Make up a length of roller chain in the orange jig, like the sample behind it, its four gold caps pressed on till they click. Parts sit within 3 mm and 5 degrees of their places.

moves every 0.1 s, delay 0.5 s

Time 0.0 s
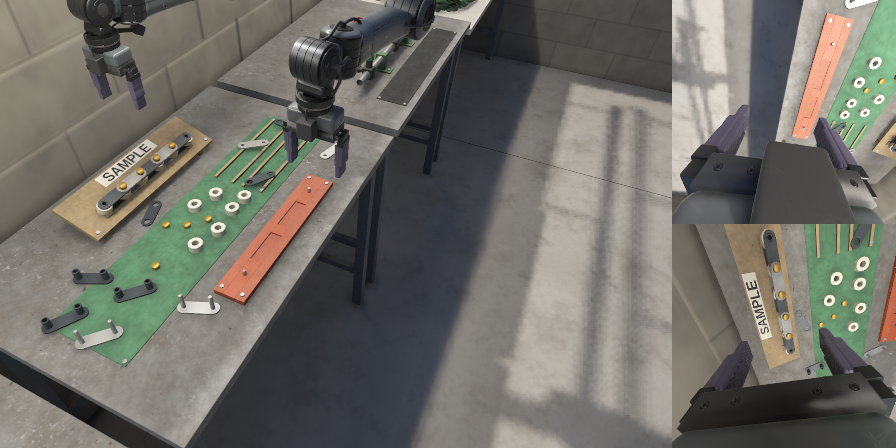C545 R376652497500600500591500458094e428606571 L491650438500600500409500542094e538604515

hold
B500500504
B500500514
B500500528
B500500542
B500500553
B500500562
B500500568
B500500572
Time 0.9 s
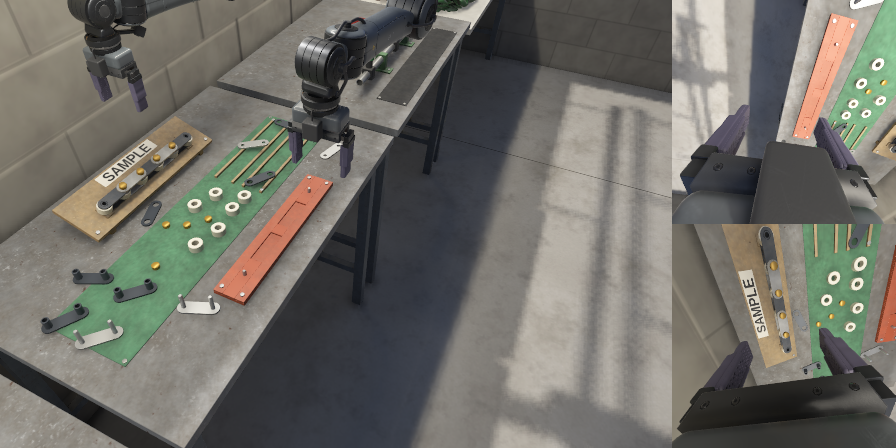C545 R380651492500600500593500462094e428606568 L497650438500600500408500538094e541604516

B500500572
B500500569
B500500564
B500500556
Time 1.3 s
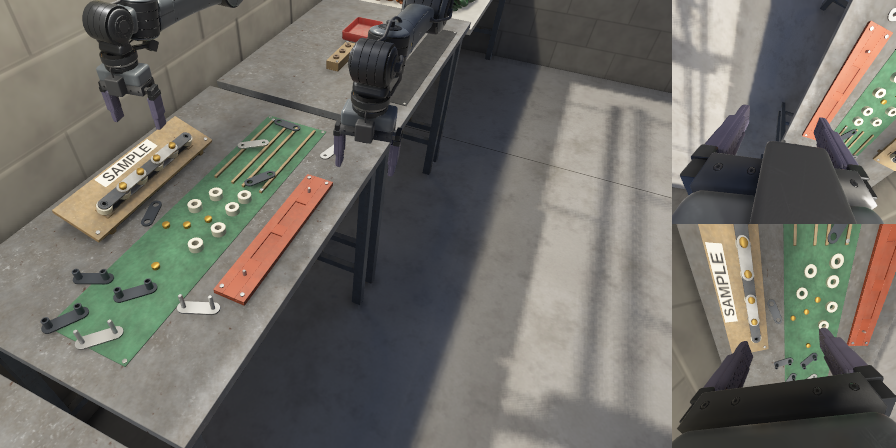C545 R401652467500600500598500483094e431606554 L526650439500600500402500518094e552604524

B500500545
B500500533
B500500520
B501500509
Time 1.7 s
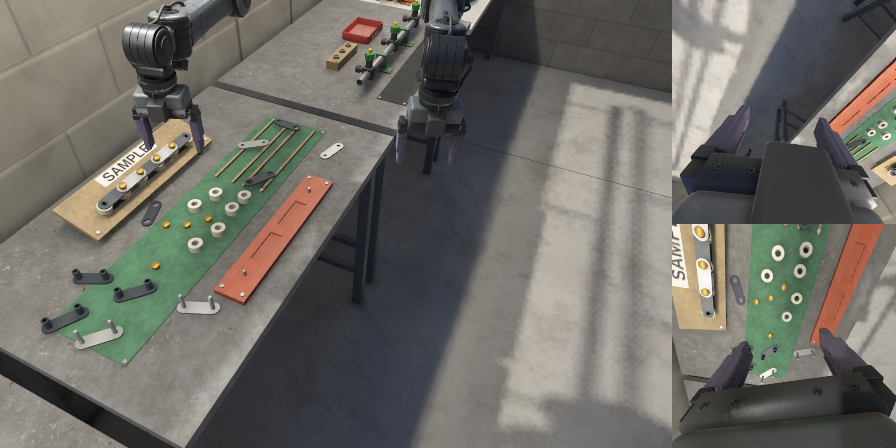C545 R423652450500600500600500501094e438606539 L552650446500600500400500499094e562604536

B504502509
B508505521
B514508535
B519511548
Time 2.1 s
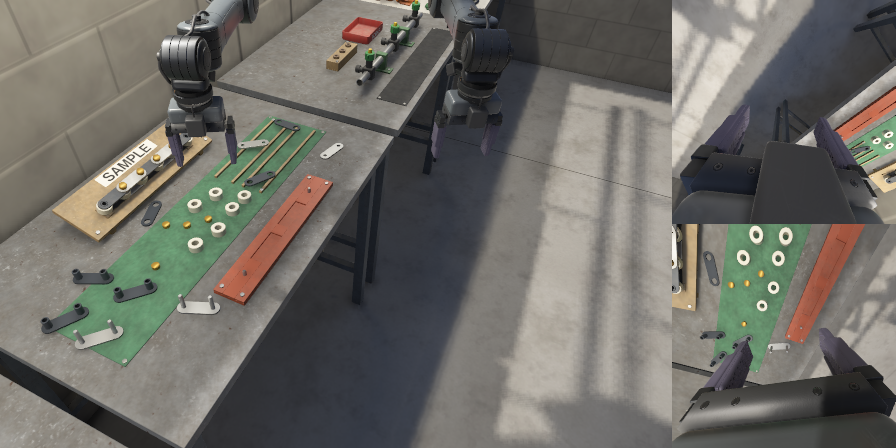C545 R437652442500600500599500512094e442606532 L566650452500600500401500488094e566604542

B522513558
B525515565
B527516570
B527517572
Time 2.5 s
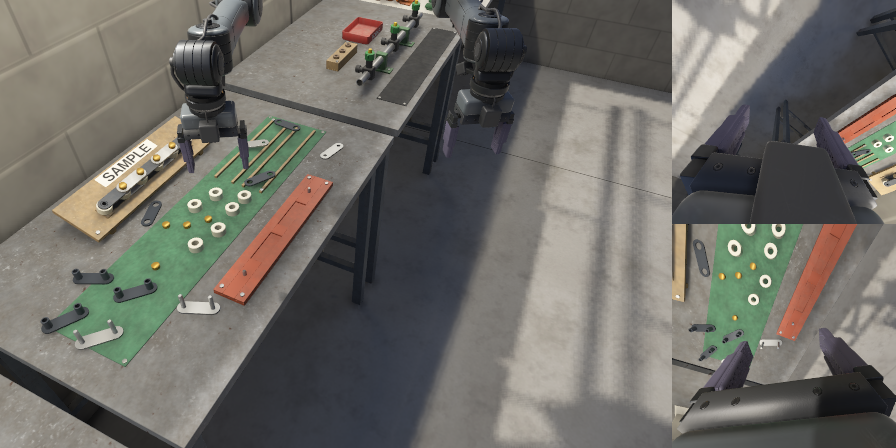C545 R448652435500600500598500518094e448606525 L576650453500600500402500482094e571604543

B527517572
B526516568
B523514561
B520512553
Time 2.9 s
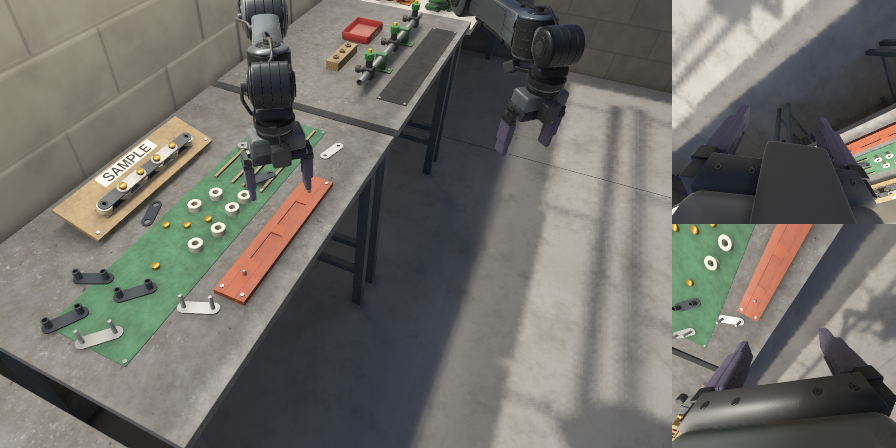C545 R491651415500600500592500540094e467606506 L611650461500600500408500460094e584604547

B516510542
B511507530
B506503517
hold
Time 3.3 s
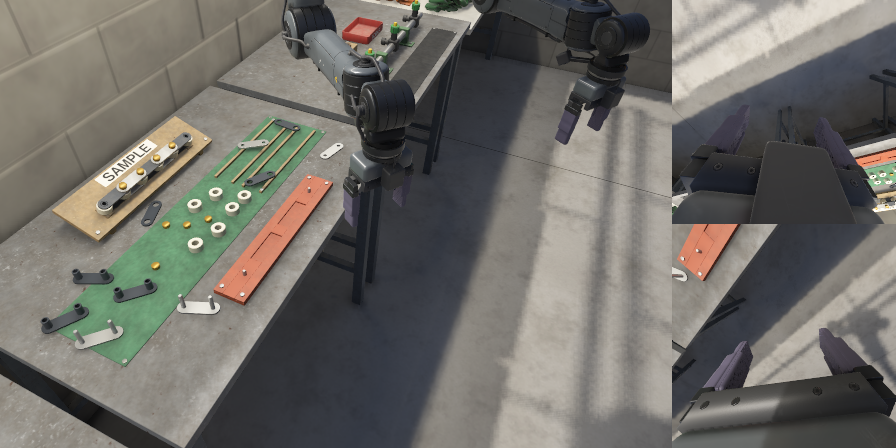C545 R528651406500600500583500556094e491606489 L638649473500600500417500444094e597604554

hold
hold
hold
hold
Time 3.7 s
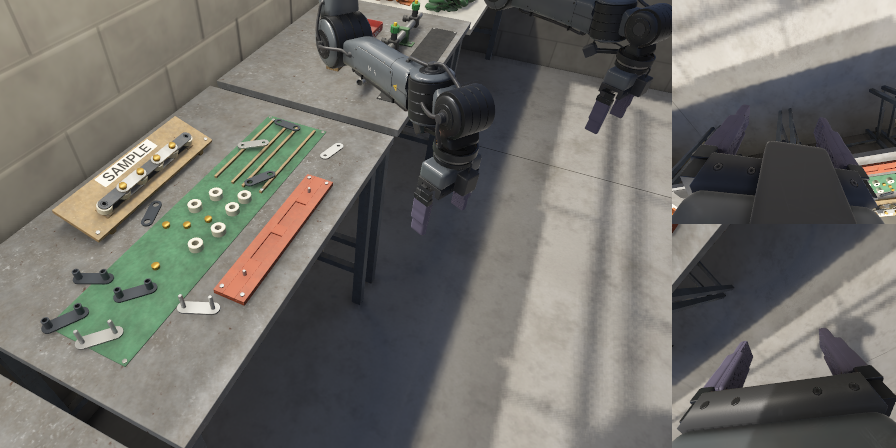C545 R549652405500600500577500564094e504606483 L652650483500600500423500436094e603604559

hold
R500501500 L500501500
R500506500e500506500 L500506500e500506500
R500513500e500514500 L500513500e500514500
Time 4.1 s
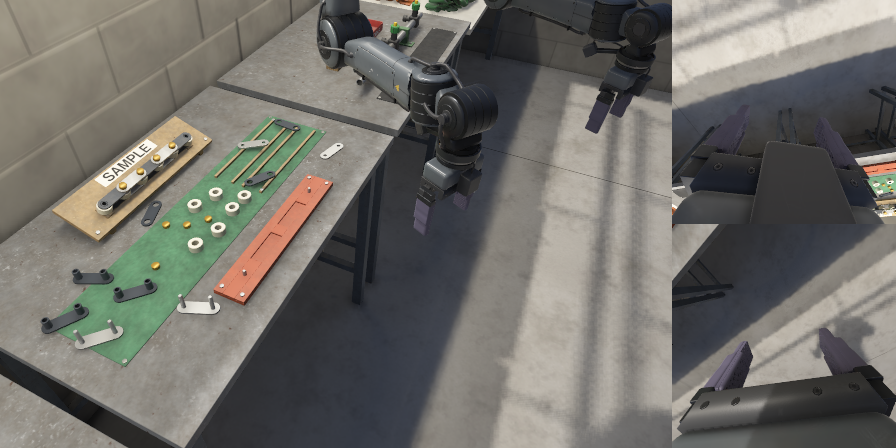C545 R548652405500600500577500564094e504606484 L651650482500600500423500436094e603604559

R500519501e500520500 L500519501e500520500
R500523500e500521500 L500524500e500521500
R500527500e500521500 L500527500e500521500
R500524500e500521500 L500523500e500521500
R500521500e500521500 L500521500e500521500
R500520500e500521500 L500520500e500521500
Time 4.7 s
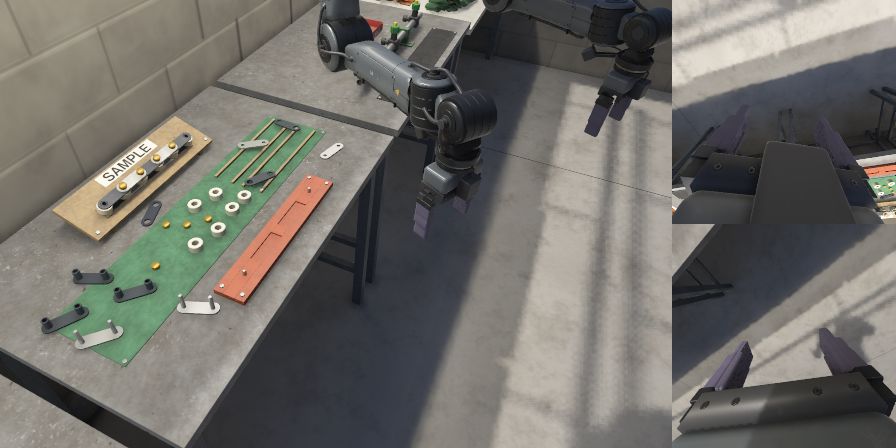C545 R548656405500600500577500564094e504611484 L651654482500600500423500436094e603609559

R500520500e500521500 L499521500e500521500
R500521500e500521500 L500521500e500521500
R500520500e500521500 L500519500e500521500
R500520500e500521500 L500520500e500521500
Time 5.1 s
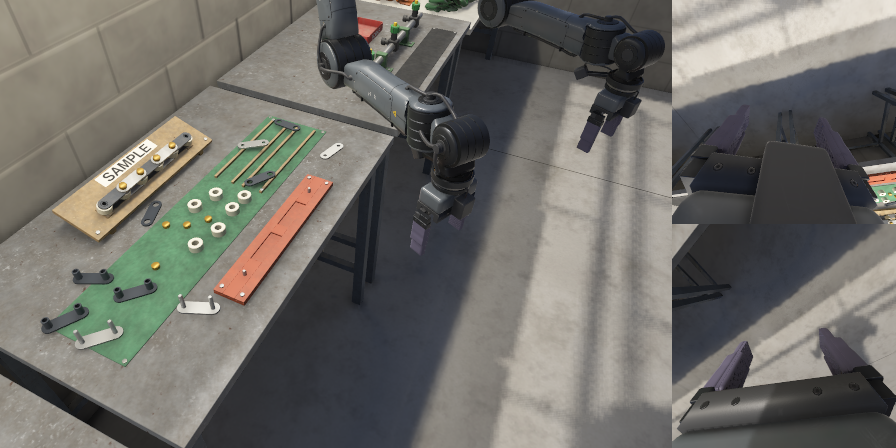C545 R548668405500600500577500564094e504620484 L651666482500600500423500436094e603619559

R500519500e500521500 L500519500e500521500
R500515500e500520499 L500515500e500520499
R500507500e500513499 L500507500e500513499
hold
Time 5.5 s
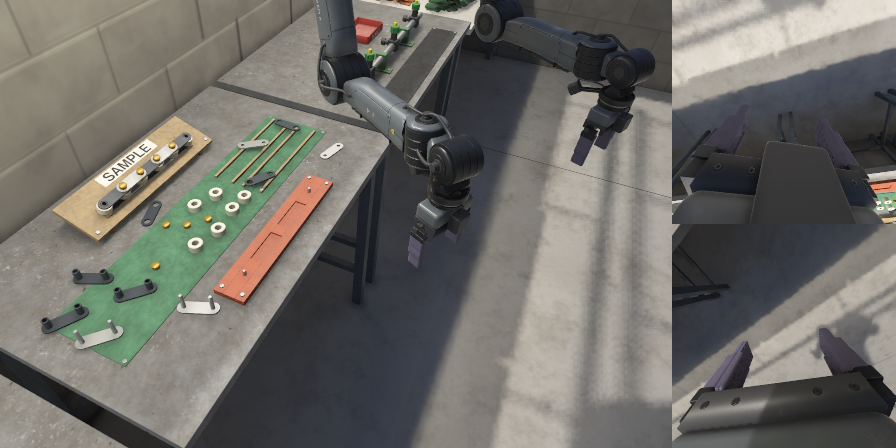C545 R548677405500600500577500564094e504630484 L651675482500600500423500436094e603628559

R500500499
hold
hold
hold
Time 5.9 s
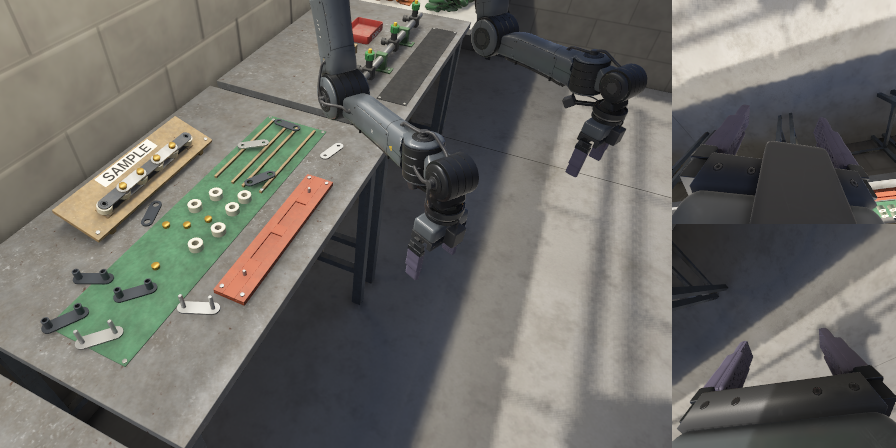C545 R548684405500600500577500564094e504638484 L651682483500600500423500436094e603636559

R500500499
R500499496498499500500
R500498490495498501500
R500496484493497502500
